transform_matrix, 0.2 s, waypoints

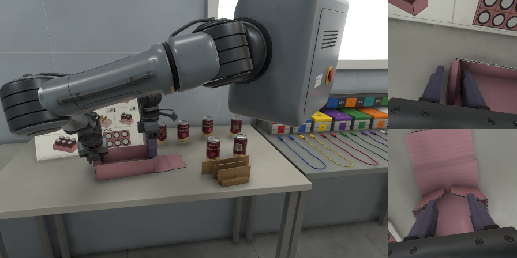R 447 46 68, 0 0 -100, -83 56 0, 53. L 599 185 38, 52 -36 -77, -57 -82 0, 32. Base. Camera -229 675 511, 56 -74 -36, -79 -61 2
right matrix: -0.564 -0.825 -0.001 0.447 -0.825 0.564 0.005 0.046 -0.003 0.003 -1.000 0.068; gripper: 0.053
left matrix: 0.633 -0.571 0.523 0.599 -0.444 -0.821 -0.359 0.185 0.634 -0.005 -0.773 0.038; gripper: 0.032
base: 0.000 0.000 0.000

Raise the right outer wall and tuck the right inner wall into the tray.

right matrix: -0.558 -0.830 0.004 0.447 -0.830 0.558 0.006 0.046 -0.007 0.000 -1.000 0.065
left matrix: 0.628 -0.570 0.530 0.599 -0.440 -0.822 -0.362 0.185 0.642 -0.006 -0.767 0.032
